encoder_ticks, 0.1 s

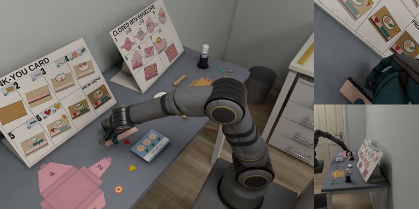R joints -26 19 -13 107 -38 30 67, 538 72 25, 0 0 -100, 92 -39 0, 23, tips 13 15 90, 13 64 92, 6 37 62. Torso joints 426. Base. Camera 77 498 765, 38 -62 -69, -85 -52 0
1750,2265,1905,3260,1619,2389,2814,23,13,15,90,13,64,92,6,37,62,426,0,0,2048

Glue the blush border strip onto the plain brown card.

1749,2281,1903,3254,1616,2381,2822,24,13,14,90,13,64,92,6,37,62,426,0,0,2048
